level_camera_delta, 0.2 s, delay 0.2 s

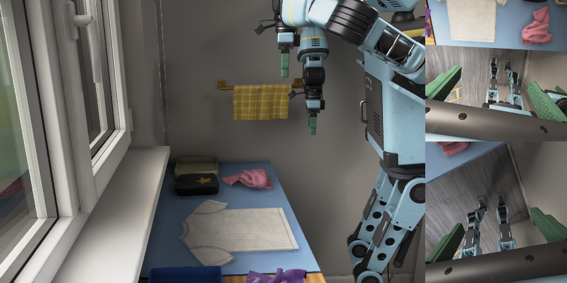R 389 434 1538, 0 100 0, 16 0 99, 110. L 227 169 1280, 0 100 0, 15 0 99, 110. Base. Camera 1416, -1 30 95, 100 3 0

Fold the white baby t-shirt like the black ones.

B505506503
